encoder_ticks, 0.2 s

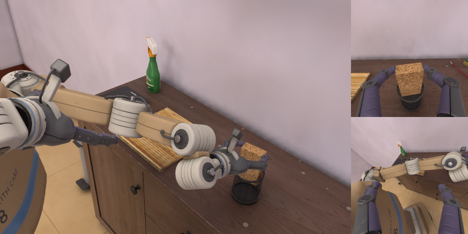R joints 123 29 -51 113 -64 27 -119, 278 9 411, 9 84 -53, 88 -32 -36, 126, tips 0 -74 146, 0 74 147. L joints 86 -6 -61 43 -66 -102 -126, 644 221 175, 65 70 -30, 73 -68 0, 56, tips 0 36 146, 0 -36 146. Torso joints 377. Camera 461 -429 729, -3 82 -57, 100 5 2
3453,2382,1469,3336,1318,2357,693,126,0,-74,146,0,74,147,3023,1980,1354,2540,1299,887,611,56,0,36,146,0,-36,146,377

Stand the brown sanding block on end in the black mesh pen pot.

3453,2382,1469,3336,1318,2357,693,126,0,-74,146,0,74,147,3000,1984,1294,2537,1335,922,629,41,0,8,138,0,4,132,377
